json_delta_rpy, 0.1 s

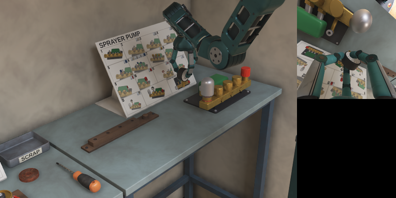R 507 -122 145, 0 2 -100, -6 100 2, 19, tips 0 -16 151, 16 9 152, -16 9 152. Base. Camera -438 897 707, 68 -59 -44, -67 -74 -3

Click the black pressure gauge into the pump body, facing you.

{"arm": {"position": {"x": -2.8, "y": -21.4, "z": 2.3}, "rotation": {"roll": 0.2, "pitch": 0.0, "yaw": 0.0}, "grip": 0.03}}
